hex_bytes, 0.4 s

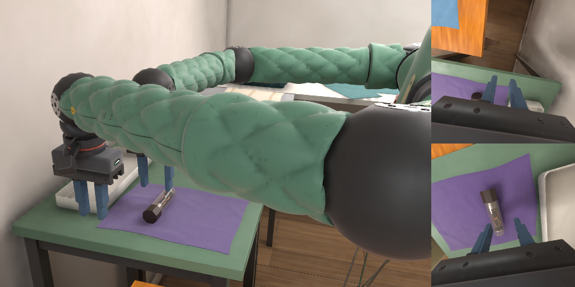R -119 426 767, 0 100 1, -96 0 29, 46. L -212 402 616, 0 100 0, -96 0 29, 26. Base. Camera 1283, 1 40 92, 100 -2 0

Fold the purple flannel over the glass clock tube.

559AEC7FD8058077FFC284BD9108F8800800800C307FF802806
